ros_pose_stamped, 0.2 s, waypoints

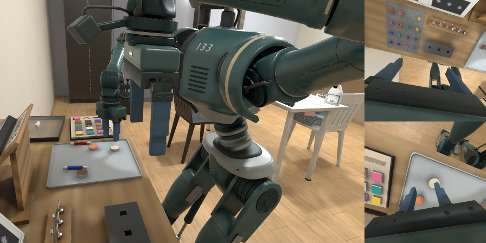R 310 -238 53, 0 0 -100, -53 85 0, 45. L 333 317 309, 0 0 -100, 0 -100 0, 110. Base. Camera 428 661 455, -38 -86 -34, -92 37 9
right_pose: {position: {x: 0.3099, y: -0.2384, z: 0.0531}, orientation: {x: -0.278, y: 0.961, z: 0.002, w: 0.001}}
right_gripper: {position: 0.0454}
left_pose: {position: {x: 0.3329, y: 0.3165, z: 0.3094}, orientation: {x: -1.000, y: -0.001, z: 0.000, w: 0.000}}
left_gripper: {position: 0.1100}
base: {forward: 0.0000, left: 0.0000, turn_left: 0.000}

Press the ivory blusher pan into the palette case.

right_pose: {position: {x: 0.3028, y: -0.2189, z: 0.0510}, orientation: {x: -0.278, y: 0.961, z: 0.004, w: 0.001}}
left_pose: {position: {x: 0.3328, y: 0.3164, z: 0.3092}, orientation: {x: -1.000, y: -0.001, z: 0.000, w: 0.000}}
